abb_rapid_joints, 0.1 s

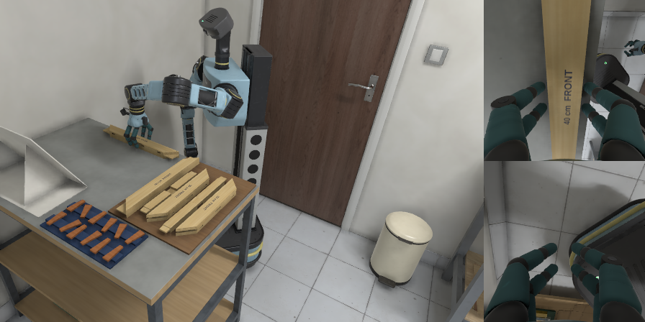R joints 22 32 -117 56 -162 20 130, 149 -281 336, 0 0 -100, -83 56 0, 20, tips 19 -18 131, 19 18 131, -19 18 131, -19 -18 131. L joints -60 147 58 111 -70 69 -68, 425 112 874, 0 0 -100, -71 -71 0, 55, tips 19 35 131, 19 -35 131, -19 -35 131, -19 35 131. Torso joints 597. Base. Camera 400 1486 1634, -26 -81 -53, -96 26 8
T_ROB_R: MoveAbsJ [21.6,31.8,-117.2,56.1,-161.7,19.6,129.7], vmax, fine, tool0;
T_ROB_R: g_MoveTo 19.7;
T_ROB_R: Set_thumb [18.6,-17.9,131.3];
T_ROB_R: Set_index [18.6,18.0,131.3];
T_ROB_R: Set_middle [-18.6,18.0,131.3];
T_ROB_R: Set_ring [-18.6,-18.0,131.3];
T_ROB_L: MoveAbsJ [-59.7,146.6,58.3,111.1,-70.4,69.2,-67.9], vmax, fine, tool0;
T_ROB_L: g_MoveTo 54.6;
T_ROB_L: Set_thumb [18.6,35.4,131.0];
T_ROB_L: Set_index [18.6,-35.4,130.9];
T_ROB_L: Set_middle [-18.6,-35.4,130.9];
T_ROB_L: Set_ring [-18.6,35.4,130.9];
Set_torso [596.8];
Set_base [0.0,0.0,0.0];

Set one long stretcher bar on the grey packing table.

T_ROB_R: g_MoveTo 19.8;
T_ROB_R: Set_thumb [18.6,-18.0,131.3];
T_ROB_R: Set_index [18.6,18.0,131.5];
T_ROB_R: Set_middle [-18.6,18.0,131.5];
T_ROB_R: Set_ring [-18.6,-18.0,131.5];
T_ROB_L: MoveAbsJ [-59.8,146.5,58.3,111.2,-70.5,69.0,-67.9], vmax, fine, tool0;
T_ROB_L: g_MoveTo 53.7;
T_ROB_L: Set_thumb [18.6,32.9,131.0];
T_ROB_L: Set_index [18.6,-33.1,130.9];
T_ROB_L: Set_middle [-18.6,-33.1,130.9];
T_ROB_L: Set_ring [-18.6,33.1,130.9];
